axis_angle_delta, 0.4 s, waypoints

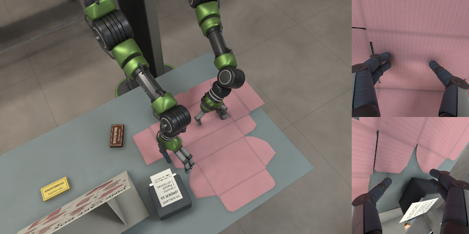R 695 -165 51, 50 1 -87, 77 45 45, 80, tips 0 -49 146, 12 48 147, -12 48 147. L 573 48 19, 1 0 -100, -1 -100 0, 80, tips 0 49 145, 12 -48 146, -12 -49 146. Base. Camera 1001 -290 1004, -44 19 -87, 47 88 -4

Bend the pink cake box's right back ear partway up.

right position: -0.2 -0.1 -0.8; rotation: -0.59 -0.44 -0.68 0.1; gripper: 8.1; thumb: 0.0 -0.1 0.0; index: 0.0 0.0 0.0; middle: 0.0 0.0 0.0
left position: -0.7 0.1 -1.2; rotation: -0.24 0.94 0.24 0.7; gripper: 7.7; thumb: 0.0 -0.1 0.1; index: 0.0 0.1 0.1; middle: 0.0 0.2 0.1
base: 0.0 0.1 0.0
